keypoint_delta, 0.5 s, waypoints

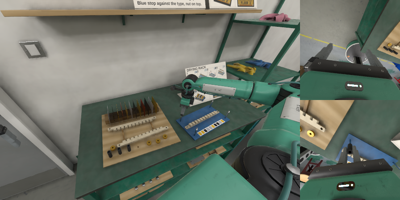R 211 514 536, -1 100 -1, 39 1 92, 17. L -508 361 186, 0 100 0, 85 0 53, 110. Base. Head -32 38. Camera 625, 0 62 78, 100 0 0

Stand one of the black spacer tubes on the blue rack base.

R499508500506501509498500492 L500500499499500501499500501 B500500500
